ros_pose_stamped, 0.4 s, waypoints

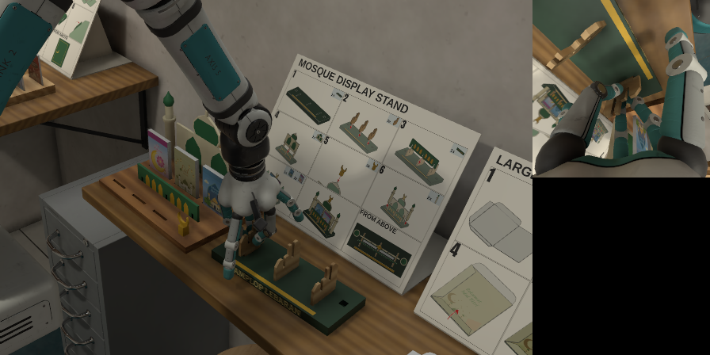R 573 -15 50, 15 3 -99, -8 100 2, 2, tips 0 -9 146, 90 -29 145, 6 7 147, -6 7 147, -90 -30 145. Base. Camera -108 -725 811, 59 59 -54, 73 -69 4
pose: {position: {x: 0.5729, y: -0.0152, z: 0.0504}, orientation: {x: -0.037, y: 0.996, z: 0.012, w: 0.075}}
gripper: {position: 0.0023}
thumb: {thumb_x: 0.0000, thumb_y: -0.0091, thumb_z: 0.1464}
index: {index_x: 0.0901, index_y: -0.0289, index_z: 0.1450}
middle: {middle_x: 0.0060, middle_y: 0.0071, middle_z: 0.1473}
ring: {ring_x: -0.0060, ring_y: 0.0069, ring_z: 0.1472}
little: {little_x: -0.0897, little_y: -0.0296, little_z: 0.1450}
base: {forward: 0.0000, left: 0.0000, turn_left: 0.000}

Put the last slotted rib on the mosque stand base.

pose: {position: {x: 0.5735, y: -0.0158, z: 0.0439}, orientation: {x: -0.037, y: 0.996, z: 0.012, w: 0.075}}
gripper: {position: 0.0000}
thumb: {thumb_x: 0.0000, thumb_y: 0.0010, thumb_z: 0.1401}
index: {index_x: 0.0905, index_y: -0.0289, index_z: 0.1448}
middle: {middle_x: -0.0012, middle_y: -0.0013, middle_z: 0.1408}
ring: {ring_x: 0.0019, ring_y: -0.0020, ring_z: 0.1403}
little: {little_x: -0.0896, little_y: -0.0297, little_z: 0.1451}
base: {forward: -0.0001, left: -0.0001, turn_left: 0.000}
